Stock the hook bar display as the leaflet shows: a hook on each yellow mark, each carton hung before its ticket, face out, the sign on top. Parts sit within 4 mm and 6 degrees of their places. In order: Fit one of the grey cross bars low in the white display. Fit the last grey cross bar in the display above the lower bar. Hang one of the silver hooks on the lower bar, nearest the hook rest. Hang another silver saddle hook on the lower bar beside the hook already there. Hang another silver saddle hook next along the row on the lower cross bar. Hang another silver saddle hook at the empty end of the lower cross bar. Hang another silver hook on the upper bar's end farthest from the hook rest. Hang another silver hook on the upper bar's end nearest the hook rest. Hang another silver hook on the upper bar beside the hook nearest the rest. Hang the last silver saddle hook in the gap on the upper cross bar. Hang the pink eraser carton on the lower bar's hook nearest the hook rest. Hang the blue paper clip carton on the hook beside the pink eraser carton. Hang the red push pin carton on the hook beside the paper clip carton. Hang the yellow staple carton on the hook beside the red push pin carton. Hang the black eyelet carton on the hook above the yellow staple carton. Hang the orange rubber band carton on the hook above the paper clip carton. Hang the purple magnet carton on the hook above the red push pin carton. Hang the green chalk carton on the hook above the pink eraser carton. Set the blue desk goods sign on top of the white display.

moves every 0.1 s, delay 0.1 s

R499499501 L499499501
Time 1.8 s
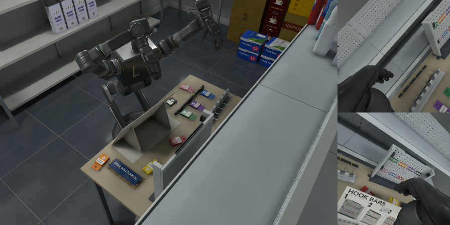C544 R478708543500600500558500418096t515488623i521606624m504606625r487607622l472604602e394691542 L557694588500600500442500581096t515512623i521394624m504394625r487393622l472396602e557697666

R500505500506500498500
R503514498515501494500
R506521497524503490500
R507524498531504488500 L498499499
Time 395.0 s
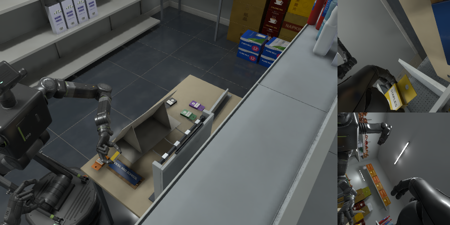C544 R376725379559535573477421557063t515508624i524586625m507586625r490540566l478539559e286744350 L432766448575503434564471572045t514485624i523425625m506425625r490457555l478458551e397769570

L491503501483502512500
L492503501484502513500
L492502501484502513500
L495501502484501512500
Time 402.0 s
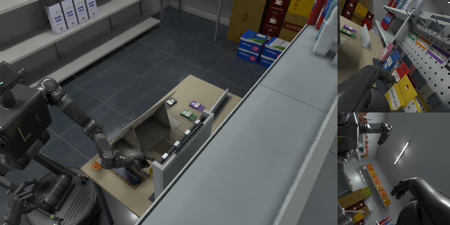C544 R376726379559535573477421557063t515508624i524586625m507586625r490540566l478539559e286744350 L479780437576532443440501420045t514485624i523425625m506425625r490457555l478458551e390784511

L507501493e506488494
L508503494e506489493
L510503493e507487491
L513503491e508482489
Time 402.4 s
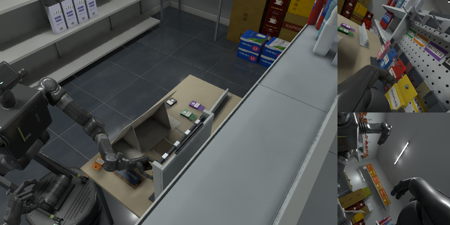C544 R376725379559535573477421557063t515508624i524586625m507586625r490540566l478539559e286744350 L483781434576531443440501420045t515485624i523425625m506425625r490457555l478458551e393779508

L513502491e508480488
L510502493e505483489
L506501496e502489492
hold
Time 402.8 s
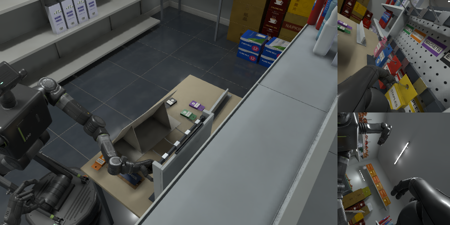C544 R376725379559535573477421557063t515508624i524586625m507586625r490540566l478539559e286744350 L488783430576531443440501420045t515485624i523425625m506425625r490457555l478458551e396772504

hold
hold
L499499502500501499500
Lt500488498i500506499m500506498e503497502
L499499501501501499500
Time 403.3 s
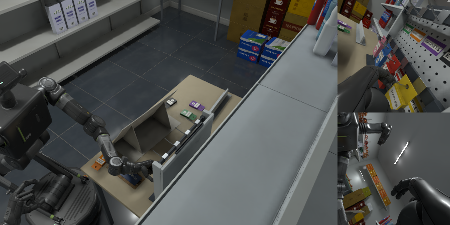C544 R376725379559535573477421557063t515508624i524586625m507586625r490540566l478539559e286744350 L488783430576531443440501420045t515485624i523425625m506425625r490457555l478458551e396771504

L500499501501501500500
Le503497501
hold
L499499501
